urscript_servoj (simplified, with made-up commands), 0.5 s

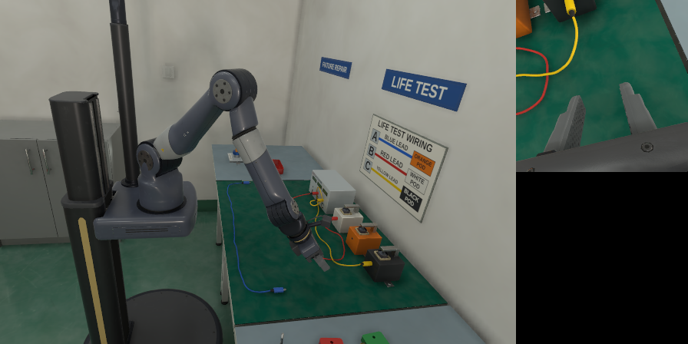R joints 40 52 92 81 24 -112, 542 -285 82, 63 -1 -78, -1 -100 0, 40. Torso joints 544. Base. Camera 184 -938 665, 19 89 -40, 98 -17 8
servoj([0.6922, 0.9128, 1.5986, 1.4125, 0.4131, -1.9569])
rq_move(162)
set_torso([0.544])
set_base([0.000, 0.000, 0.0000])

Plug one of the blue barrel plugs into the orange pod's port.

servoj([0.9547, 0.8320, 1.8662, 1.5669, 0.5278, -2.3712])
set_base([0.000, 0.000, 0.0002])
